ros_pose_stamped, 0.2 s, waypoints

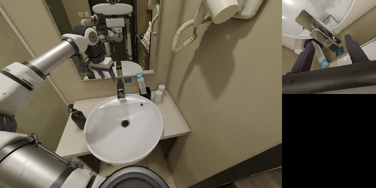R 757 88 337, 22 -15 -96, 48 88 -2, 61. Base. Camera 252 -13 648, 74 -12 -67, -16 -99 0
pose: {position: {x: 0.7569, y: 0.0876, z: 0.3369}, orientation: {x: 0.245, y: 0.960, z: -0.043, w: 0.128}}
gripper: {position: 0.0607}
base: {forward: 0.0000, left: 0.0000, turn_left: 0.000}

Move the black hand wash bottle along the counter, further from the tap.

pose: {position: {x: 0.7307, y: 0.1804, z: 0.3042}, orientation: {x: 0.242, y: 0.961, z: -0.040, w: 0.124}}
gripper: {position: 0.0547}
base: {forward: -0.0007, left: 0.0002, turn_left: 0.000}
